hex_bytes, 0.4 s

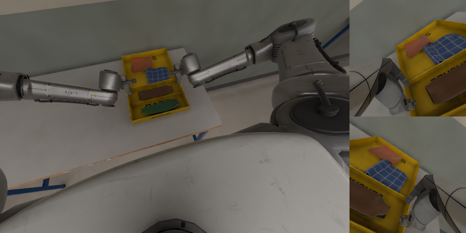R 15 570 537, -7 100 -1, -24 0 97, 17, tips 15 27 134, 17 74 135, 7 47 80, -11 44 71. L -273 569 451, 6 100 2, 34 0 -94, 17, tips 15 -27 134, 16 -74 135, 7 -47 80, -11 -43 71. Base. Camera 1461, 0 90 43, 100 0 0

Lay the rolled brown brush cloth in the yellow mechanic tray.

7A779D7238078017E4B057EA7677FD7FD8A480180080080080080080079E8607217FA7FE81CAA87E28A080180675E803800800800800800800800800800
